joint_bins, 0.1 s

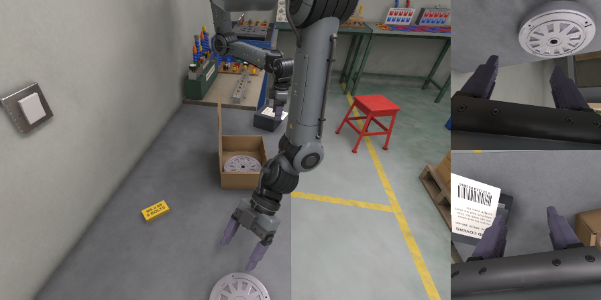R joints -2 -5 -123 87 25 -93 114, -151 124 125, 0 -1 -100, 28 96 -1, 60. L joints -14 85 -75 80 32 -15 113, 190 711 117, 52 33 -78, -48 88 5, 76. Torso joints 624. Base. Camera 291 1001 671, -18 -76 -62, -97 23 0

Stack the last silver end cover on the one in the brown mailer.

128 128 128 128 128 128 128 162 133 116 132 109 120 136 128 207 128 128 128 128
